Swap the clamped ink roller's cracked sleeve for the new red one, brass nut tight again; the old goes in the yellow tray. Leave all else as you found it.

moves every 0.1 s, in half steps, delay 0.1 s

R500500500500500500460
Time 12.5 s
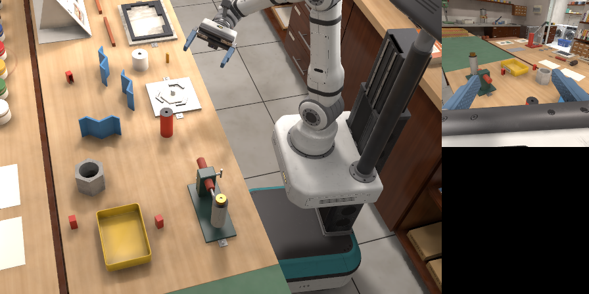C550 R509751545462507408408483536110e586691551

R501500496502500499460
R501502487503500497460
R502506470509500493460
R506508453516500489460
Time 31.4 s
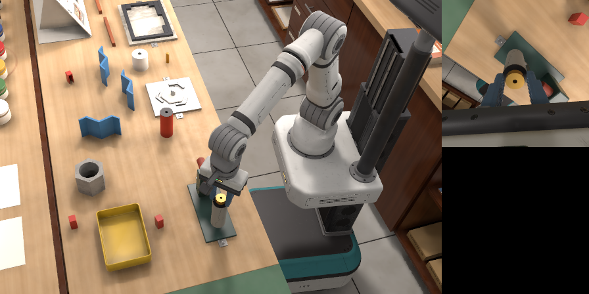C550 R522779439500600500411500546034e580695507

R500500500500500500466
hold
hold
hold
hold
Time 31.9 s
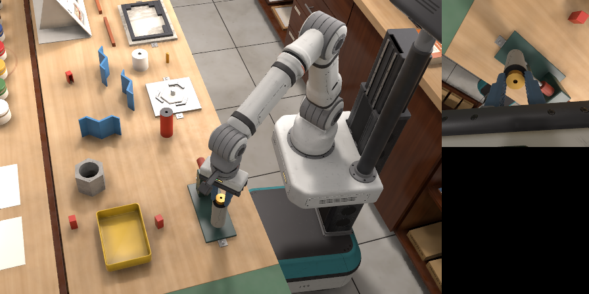C550 R523779439500600500412500547027e580695507

hold
R500500500501492502500
R500500500500454500500
R500500500500412500500
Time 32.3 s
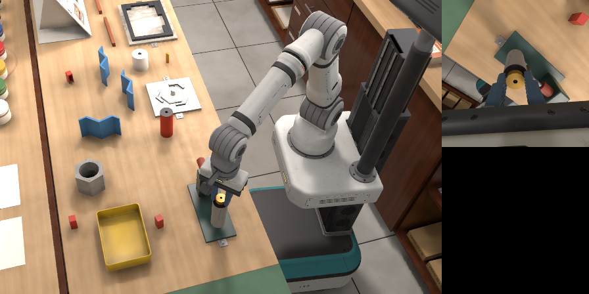C550 R523779439500600500406500534027e580695507

R500500500500390500500
R498500501500386500500
R498500501500386500500
R498500501500386500500
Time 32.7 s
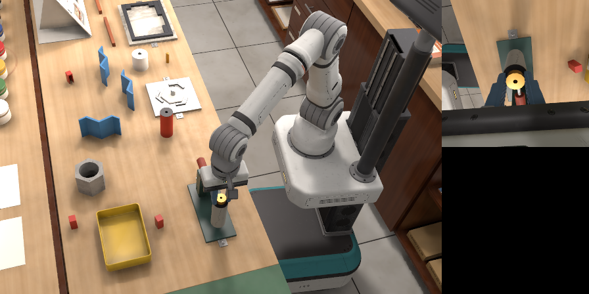C550 R523779439500600500406500465027e580695507

R498500501500386500500
R498500501500386500500
R498500501500384500500
R498500501500384500500
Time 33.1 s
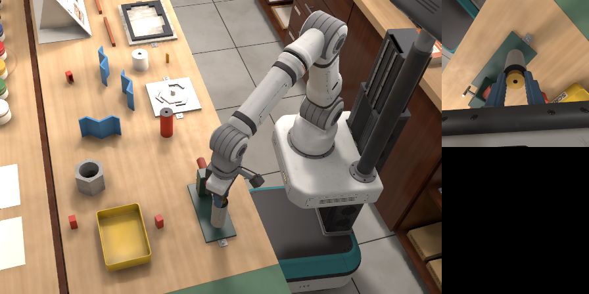C550 R523779439500600500463500407027e580695507

R498500499500386500500
R498500499500386500500
R498500499500386500500
R498500499500386500500
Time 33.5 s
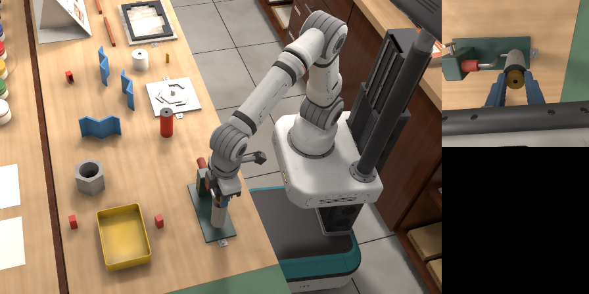C550 R523779440500600500545500411027e580695507

R498500499500386500500
R498500499500386500500
R498500499500386500500
R498500499500386500500
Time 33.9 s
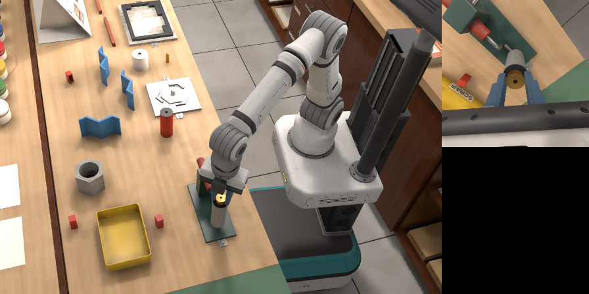C550 R523779440500600500596500473027e580695507

R499500498500386500500
R499500498500386500500
R499500498500386500500
R499498498500386500500
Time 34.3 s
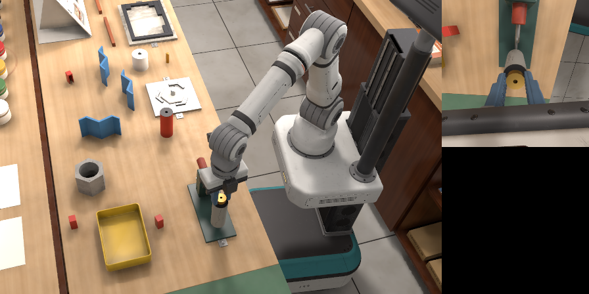C550 R523779440500600500585500553027e580695507

R499498498500386500500
R499498498500386500500
R499496498500384500500
R499496498500384500500
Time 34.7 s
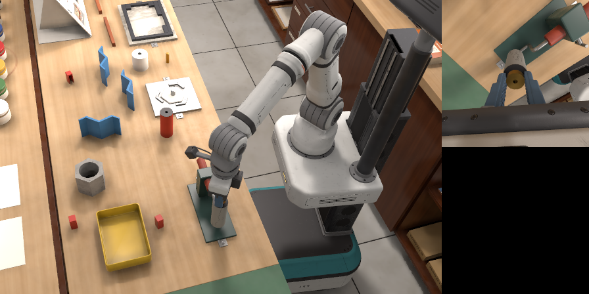C550 R522779439500600500507500600027e580695507

R500494500500386500500
R500494500500394500500
R500494500500432500500
hold
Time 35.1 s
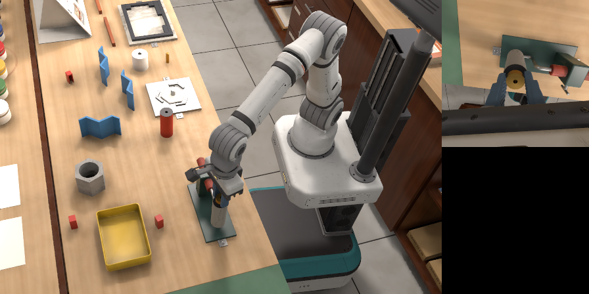C550 R523779439500600500443500582027e580695507

R500494500500496500500
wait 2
R500494500500500500510
R500494500500500500507
hold
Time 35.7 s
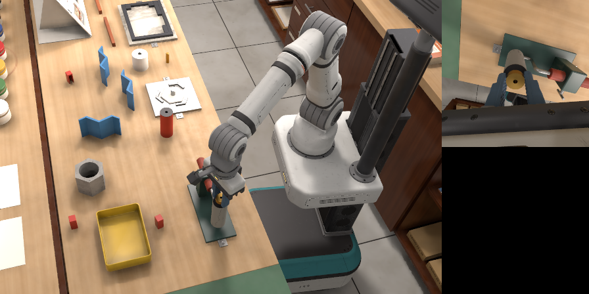C550 R523779439500600500439500579027e580695507

hold
R500500500500508500500
R500502500500546500500
R501500502500588500500
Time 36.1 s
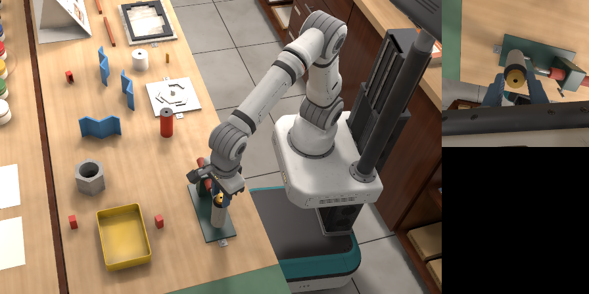C550 R522778439500600500444500583034e580695507

R501500502500610500500
R500500500500614500500
R502502499500614500500
R502500499500614500500
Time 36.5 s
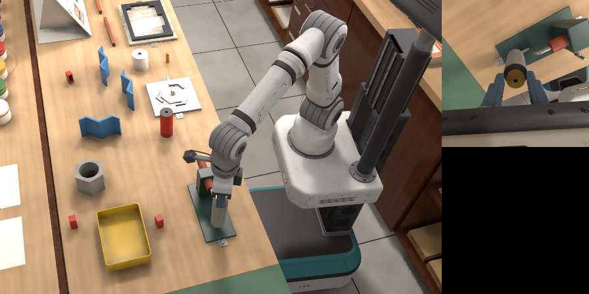C550 R522778439500600500519500598034e580695507

R500500500500614500500
R500500500500614500500
R500500500500614500500
R500500500500614500500
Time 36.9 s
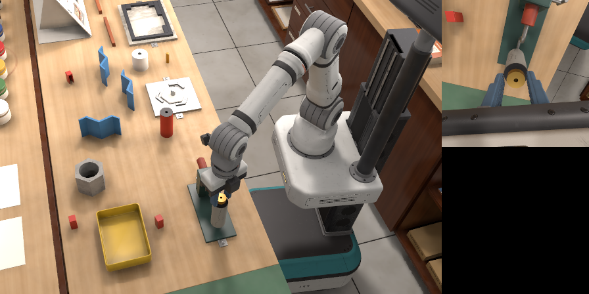C550 R523779439500600500586500552034e580695507

R500500500500614500500
R500500500500614500500
R500500500500614500500
R500500500500614500500
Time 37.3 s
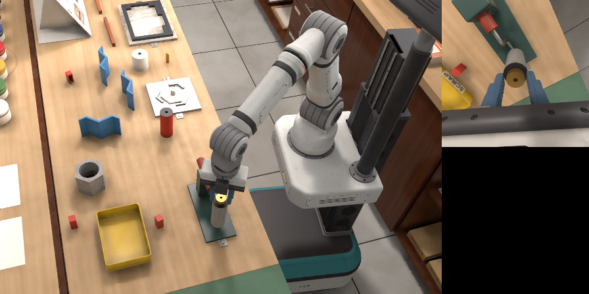C550 R523779439500600500596500471034e580695507

R500500500500614500500
R500500500500614500500
R501500502498614501500
R500500500498614501500
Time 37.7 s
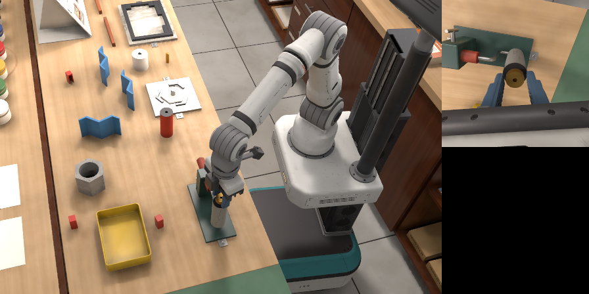C550 R523779439500600500543501410034e580695507

R500500500500614500500
R500500500500614500500
R500500500500614500500
R501500502498614501500
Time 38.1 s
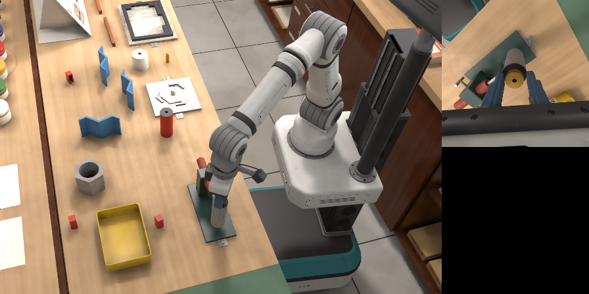C550 R522779439500600500462500407034e580695507

R500500500498614501500
R500500500500614500500
R500500500500614500500
R500500500500614500500
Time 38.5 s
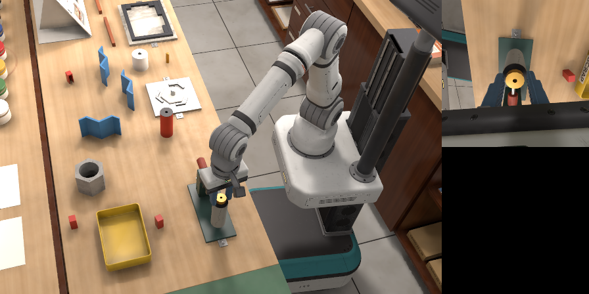C550 R522779439500600500403500476034e580695507

R500500500500614500500
R500500500500608500500
R500500500500568500500
R500500500500526500500
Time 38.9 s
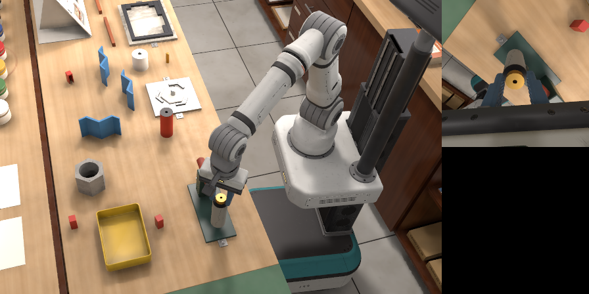C550 R522779439500600500411500545034e580695507

hold
R500500500500500500466
hold
hold
hold
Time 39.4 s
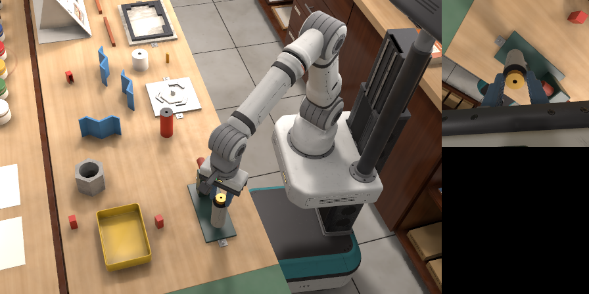C550 R522779439500600500412500547029e580695507

hold
hold
R500500500500492500500
R500500500500452500500
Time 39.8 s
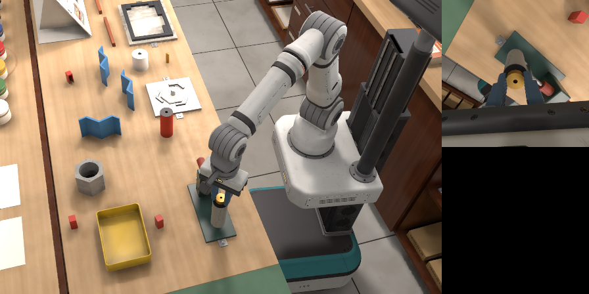C550 R523779439501600500412500547025e580695507

R500500500500412500500
R500500500500390500500
R498500501500386500500
R498500501500386500500
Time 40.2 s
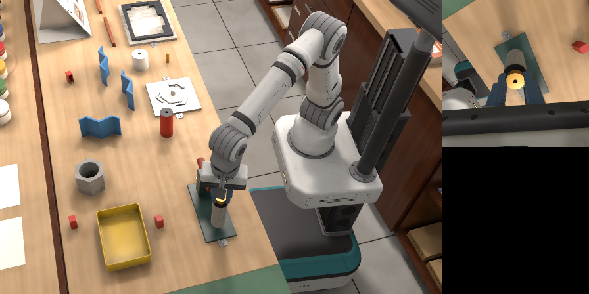C550 R523779439500600500401500484025e580695507

R498500501500386500500
R498500501500386500500
R498500501500386500500
R498500501500386500500
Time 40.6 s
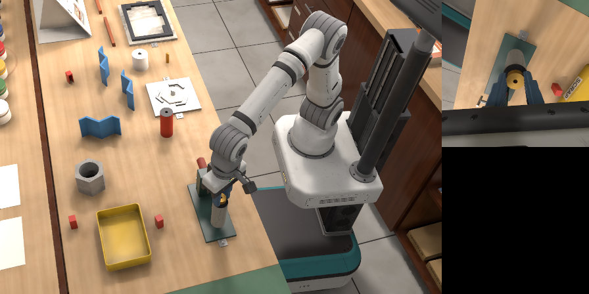C550 R523779439500600500437500423025e580695507

R498500501500386500500
R498500499500386500500
R498500499500386500500
R498500499500386500500
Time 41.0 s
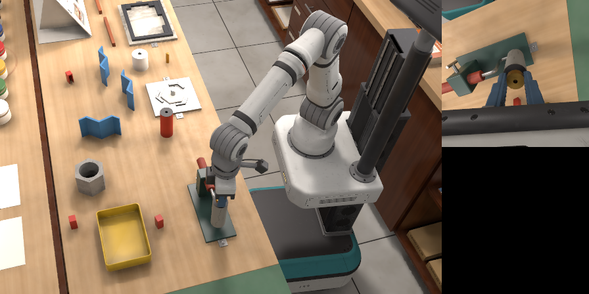C550 R523779439500600500515500401025e580695507

R498500499500386500500
R498500499500386500500
R498500499500386500500
R498500499500386500500
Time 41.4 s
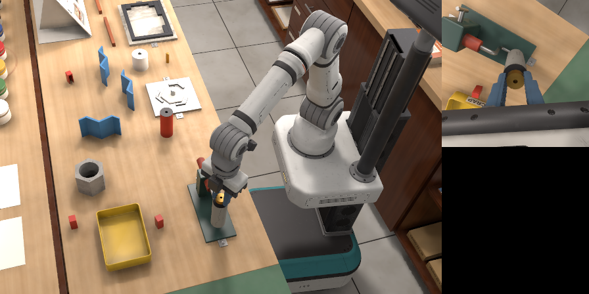C550 R523779440500600500583500445025e580695507

R498500499500386500500
R499500498500386500500
R499500498500386500500
R499500498500384500500
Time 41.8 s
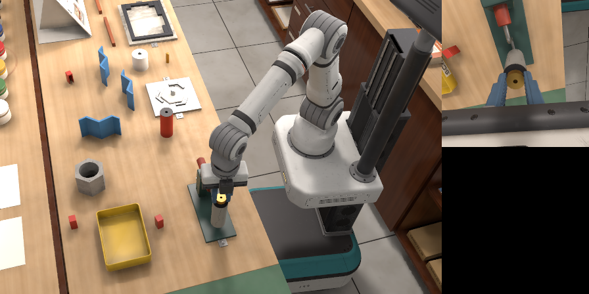C550 R523779440500600500597500524025e580695507

R499500498500384500500
R499498498500386500500
R499498498500386500500
R499496498500386500500
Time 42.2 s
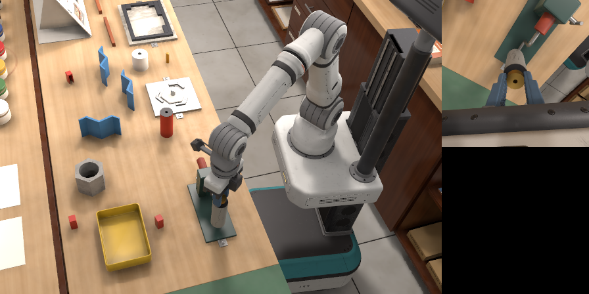C550 R523779440500600500547500588025e580695507

R499496498500386500500
R500494500500386500500
R500494500500394500500
R500494500500432500500
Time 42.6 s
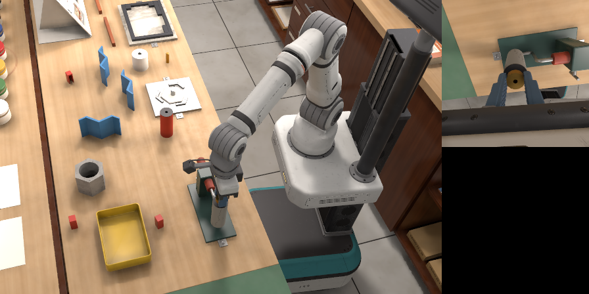C550 R523779439501600500466500594025e580695507

R500494500500474500500
hold
hold
R500494500500500500510
R500494500500500500509
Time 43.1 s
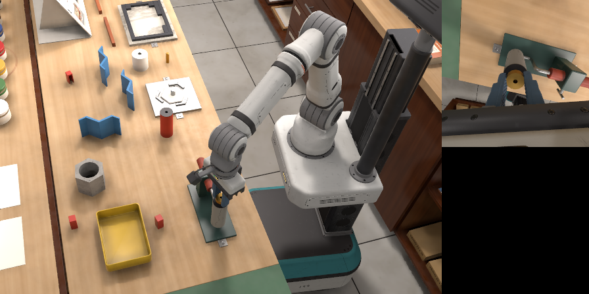C550 R523779439501600500439500579025e580695507

hold
hold
R500500500500508500500
R500502500500546500500
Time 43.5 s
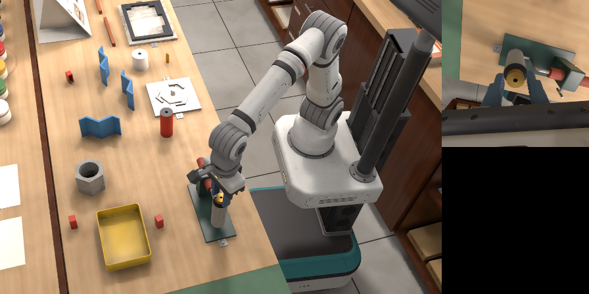C550 R522778439500600500440500580034e580695507

R501502502500588500500
R501502502500610500500
R500502500500614500500
R500500500500614500500
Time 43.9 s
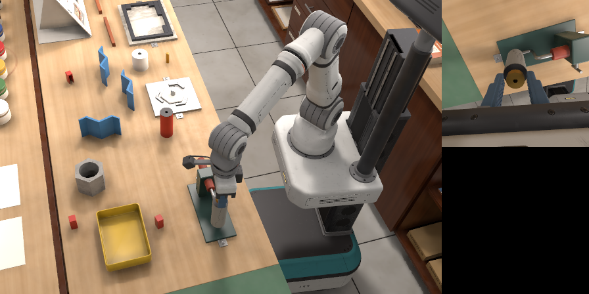C550 R522778439500600500498500600034e580695507

R502500499500614500500
R500500500500614500500
R500502500500614500500
R500502500500614500500
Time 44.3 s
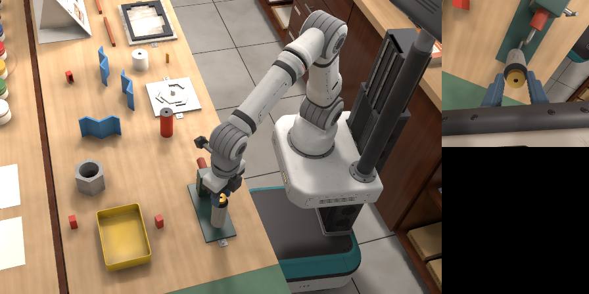C550 R522779439500600499573500568034e580695507

R502500499500614500500
R500500500500614500500
R500500500500606500500
R500500500500568500500
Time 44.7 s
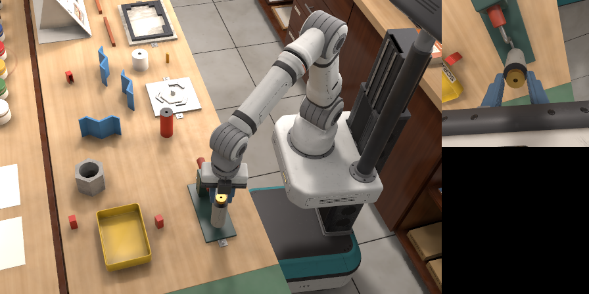C550 R522779439500600500600500492034e580695507

hold
hold
R501500502500500500466
hold
hold
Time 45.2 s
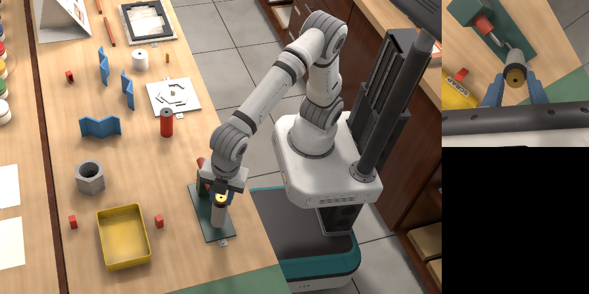C550 R523779439499600500596500472034e580695507

hold
hold
hold
R500500500500492500500
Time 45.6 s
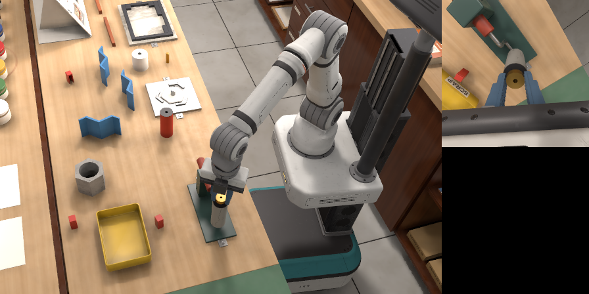C550 R523779439499600500596500472026e580695507

R500500500500454500500
R500500500500412500500
R500500500502390499500
R500500500502386499500
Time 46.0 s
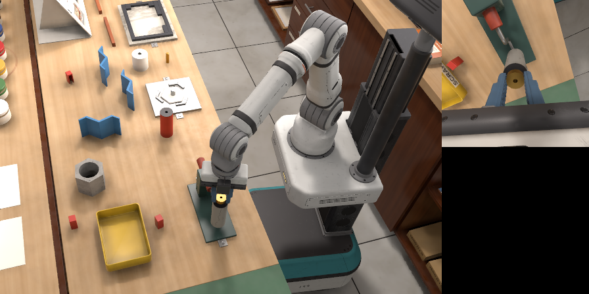C550 R523779439500600500600500504025e580695507

R500500500500386500500
R498500501500386500500
R498498501500386500500
R498498501500386500500
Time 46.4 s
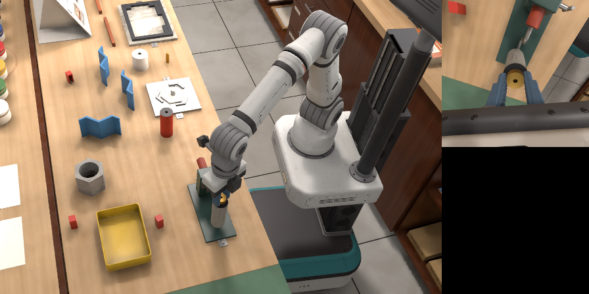C550 R523779439500600500564500577025e580695507

R498496501500386500500
R498496499500386500500
R498494499500386500500
R500496500501394502500
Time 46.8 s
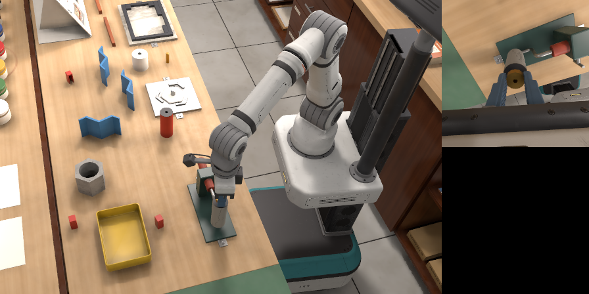C550 R523779439500600500486500599025e580695507

R500498500501432502500
R500498500500474500500
hold
hold
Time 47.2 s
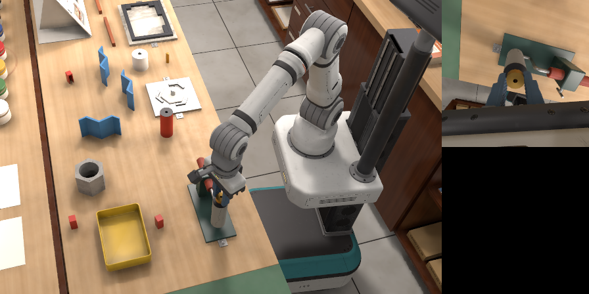C550 R523778439500600500439500579025e580695507

R500490500
R500476500
R496458499
R487450499
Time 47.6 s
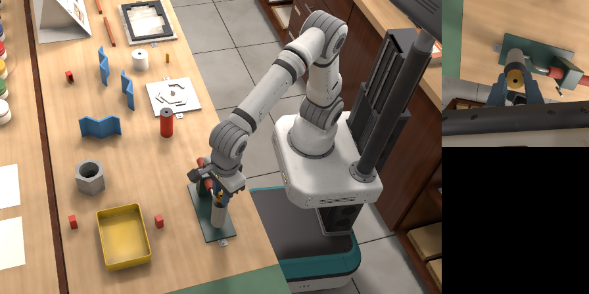C550 R523776439500600500439500580025e580695508

R458462497500506500500
R426484494500512500500
R406518491500514500500
R410544490500512500500
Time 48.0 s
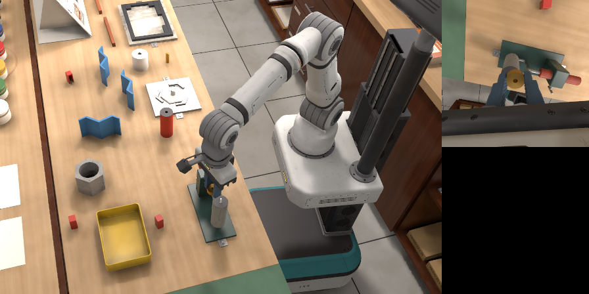C550 R514768439500600500443500582025e576697506

R432570494500510500500
R453590496
R479602498501502502500
R493604498
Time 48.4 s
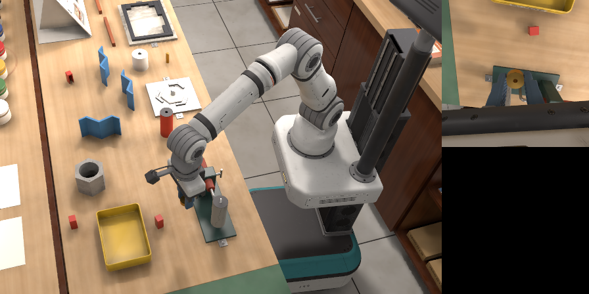C550 R498785437501600500449500586025e563705497

R500604500
R501598502
R501580502
R500560500
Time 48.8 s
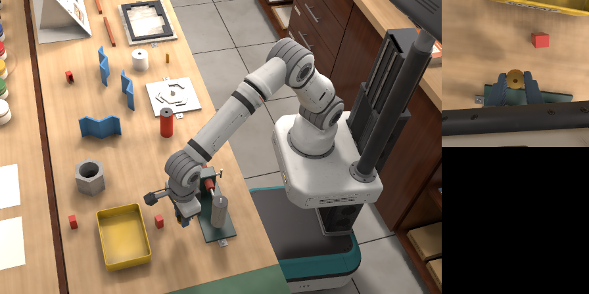C550 R498804437500600501449500586025e560708494

R500540500
R500526500
R500510500
hold
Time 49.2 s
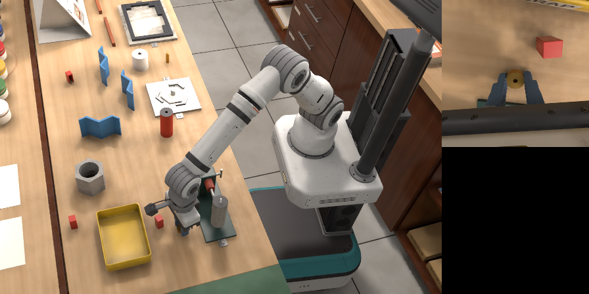C550 R498813437500600500449500586025e557711492

hold
R502504499500500500513
hold
hold
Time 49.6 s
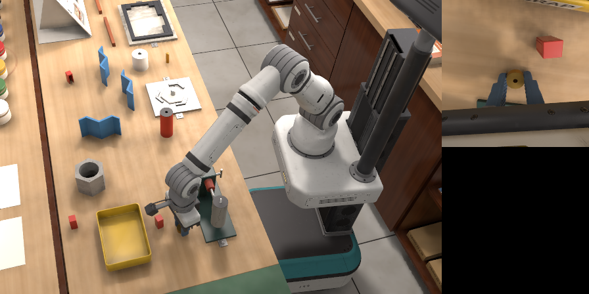C550 R498814437500600500449500586029e558711492

hold
hold
hold
R500488500
R500474500
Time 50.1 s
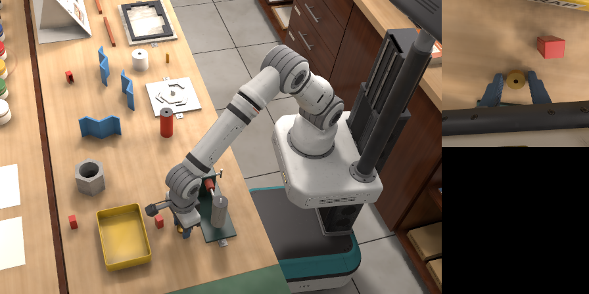C550 R498813437500600500449500586038e558711492

R498452501499502502500
R498434501497502505528
R498412499494502514500
R498400499489504522500
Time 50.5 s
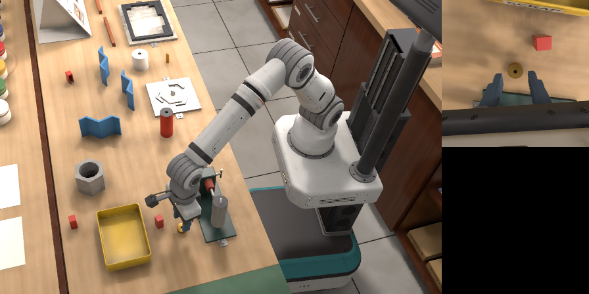C550 R498803437497600499450500586041e560708495

R506402500487504528500
R517414502486504531500
R536432504484506533500
R555448510484506533500
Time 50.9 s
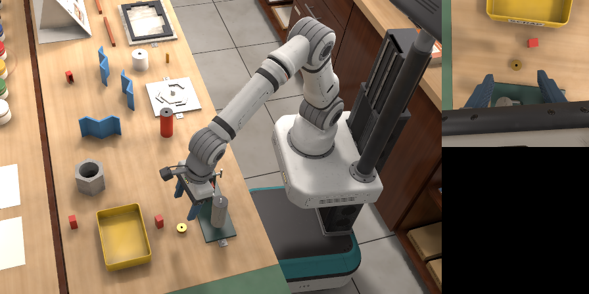C550 R500783437476597489453498588066e573698504

R573464515484506533500
R583476516482504534500
R590482519482504532500
R590488519482504532500
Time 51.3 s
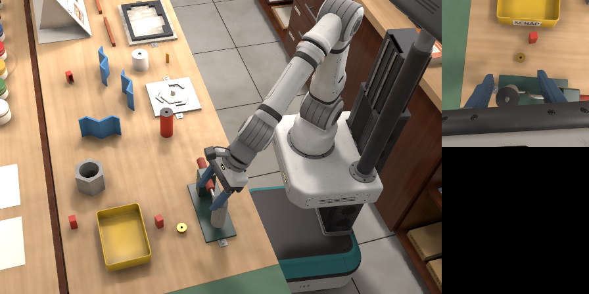C550 R516777440453585479457498590066e591690519

R570504512485506529500
R542522501487504522500
R504536491491502513500
R477542485
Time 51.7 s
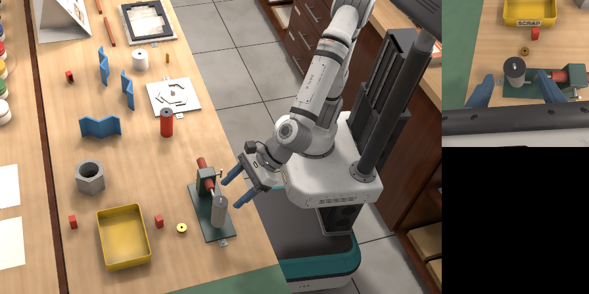C550 R528779442437572472459499591066e601688529

R465544485
R465542485
R472532489
R481522493
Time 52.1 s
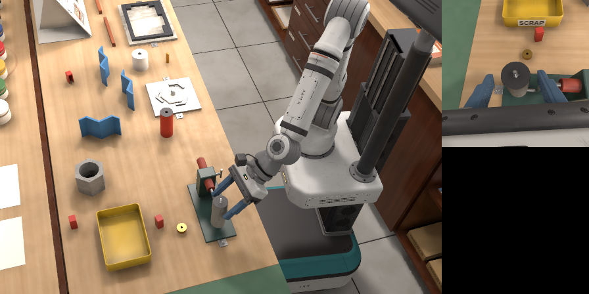C550 R522788439436572472459500591066e596689521

R491510496
hold
hold
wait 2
R501500502500500500480
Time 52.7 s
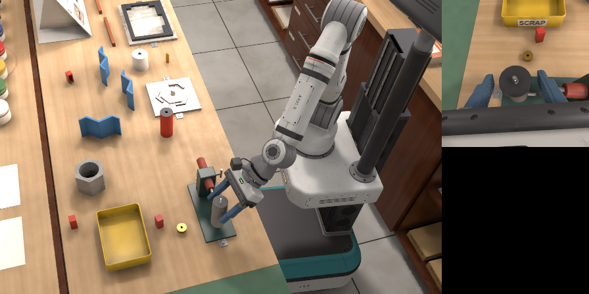C550 R520790438436572472460500591066e594690517

R501498502500500500460
R501498502500500500460
R500500500500500500460
R500500500500500500460
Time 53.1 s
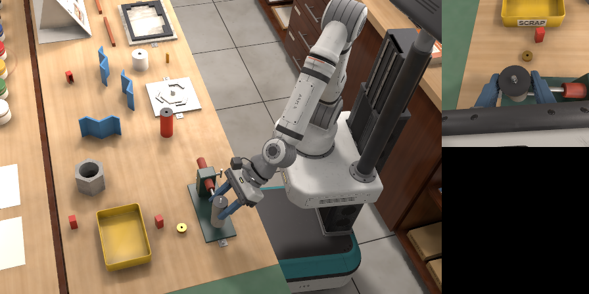C550 R520789438436572472460500591039e594690518

R500500500500500500461
hold
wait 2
R500488500
R500474500
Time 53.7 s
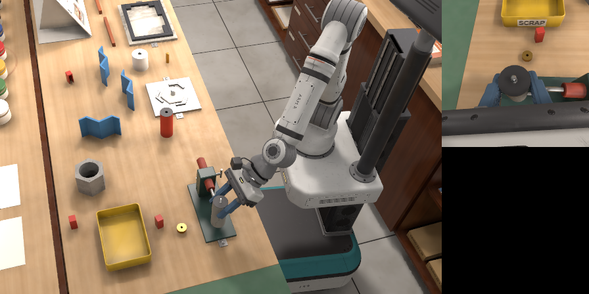C550 R520789438436572472460500591039e594690518

R500450500
R501430502
R501414502
R500408500
